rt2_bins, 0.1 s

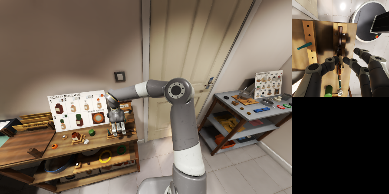R 489 308 84, -10 -1 -100, -99 -13 10, 9, tips 0 -16 176, 30 50 183, 0 17 179, -30 50 183. Base. Camera 26 150 721, 79 -7 -61, -8 -100 0

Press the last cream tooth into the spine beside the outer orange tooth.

0 128 128 128 128 128 128 242 128 128 128 128 128 128 128 128 128 128 128 128 128 128 128
